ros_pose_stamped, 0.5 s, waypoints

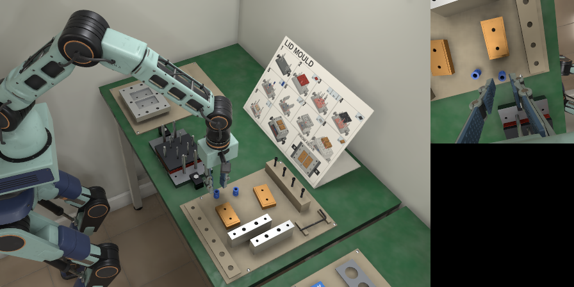R 530 -240 61, 0 0 -100, -98 -18 0, 32. Base. Camera 267 -964 1059, 23 64 -73, 95 -32 1
pose: {position: {x: 0.5299, y: -0.2397, z: 0.0614}, orientation: {x: 0.768, y: -0.640, z: -0.003, w: 0.000}}
gripper: {position: 0.0321}
base: {forward: 0.0000, left: 0.0000, turn_left: 0.000}

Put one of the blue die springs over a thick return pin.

pose: {position: {x: 0.5296, y: -0.2409, z: 0.0310}, orientation: {x: 0.768, y: -0.640, z: -0.002, w: 0.000}}
